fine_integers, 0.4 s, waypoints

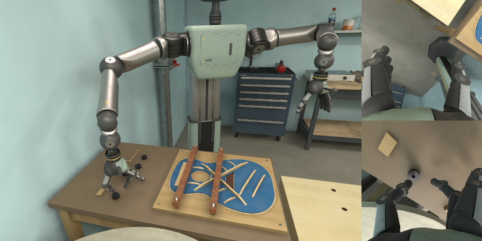R 480 -544 50, -1 0 -100, -42 91 0, 39, tips 0 -30 145, 23 100 131, 0 27 146, -23 101 130. L 371 413 276, -1 1 -100, 0 -100 -1, 126, tips 0 76 145, 23 -74 147, 0 -74 147, -23 -74 147. Base. Camera 1226 -391 670, -90 15 -41, 17 98 -3
48044,-54377,5008,6762,-30632,-52,3950,0,-3008,14465,2303,10011,13142,0,2711,14627,-2303,10143,13030,37098,41329,27617,-31348,13,128,12610,0,7573,14486,2303,-7409,14653,0,-7409,14653,-2303,-7408,14653,0,0,0

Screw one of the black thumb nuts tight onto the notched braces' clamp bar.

48429,-56555,4183,4390,-31065,65,3946,0,-2930,14454,2303,10225,12930,0,2796,14638,-2303,10337,12911,37080,41347,27609,-31359,13,118,12610,0,7576,14485,2303,-7410,14652,0,-7410,14652,-2303,-7410,14652,12,9,3
